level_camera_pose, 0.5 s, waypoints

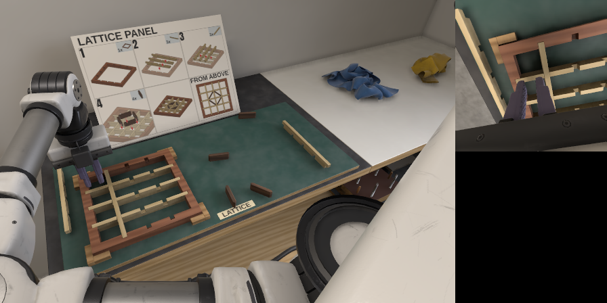R -290 501 461, 0 100 0, 89 0 45, 16. Camera 567, 1 67 74, 100 -2 0
R428625365500600500589500545016

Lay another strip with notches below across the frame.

R404626371500600500589500545019
